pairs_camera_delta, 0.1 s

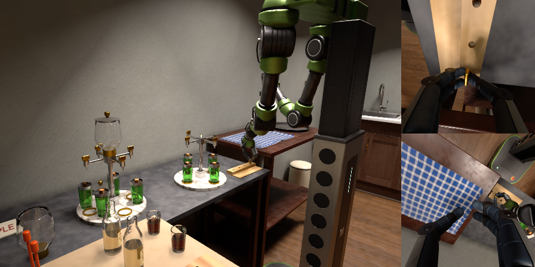R 427 -144 1802, -2 97 23, -16 23 -96, 15, tips 0 -16 145, 12 16 147, -12 15 147. L 312 161 1720, 16 95 28, -69 -10 72, 3, tips 0 8 145, 12 -12 146, -12 -12 146. Base. Camera 608, 2 -97 -23

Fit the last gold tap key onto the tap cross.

R: position x=+0 y=+0 z=+0 grip=-1 thumb thumb_x=+0 thumb_y=+0 thumb_z=+0 index index_x=+0 index_y=-1 index_z=+0 middle middle_x=+0 middle_y=+0 middle_z=+0 | L: position x=-16 y=-34 z=-19 grip=-3 thumb thumb_x=+0 thumb_y=-10 thumb_z=-4 index index_x=+0 index_y=+8 index_z=-3 middle middle_x=+0 middle_y=+8 middle_z=-3 | base forward=+0 left=+0 turn_left=+0.0
